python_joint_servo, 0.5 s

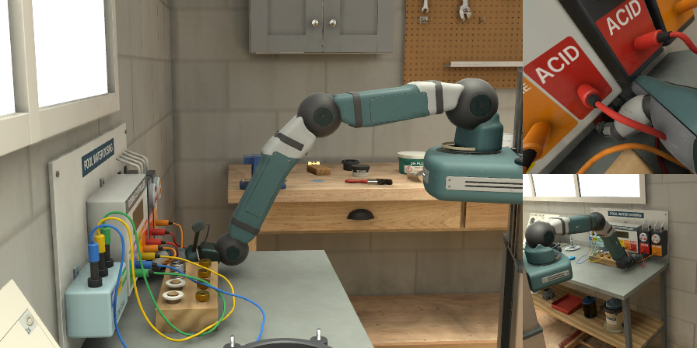R joints -19 87 65 -49 84, 773 282 16, 53 81 -25, 83 -56 -6, 9, tips 16 28 124, 16 62 124, 7 43 64. Torso joints 758. Base. Camera 167 1483 463, 24 -96 -17, -97 -24 0
arm.servo_j([-0.331, 1.524, 1.142, -0.858, 1.471])
arm.gripper.move(0.009)
arm.move_thumb(0.016, 0.028, 0.124)
arm.move_index(0.016, 0.062, 0.124)
arm.move_middle(0.007, 0.043, 0.064)
torso.move(0.758)
base.move(0.000, 0.000, 0.000)

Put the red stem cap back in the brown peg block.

arm.servo_j([-0.319, 1.507, 1.203, -0.922, 1.509])
arm.gripper.move(0.010)
arm.move_thumb(0.016, 0.029, 0.124)
arm.move_index(0.015, 0.064, 0.125)
arm.move_middle(0.007, 0.043, 0.070)
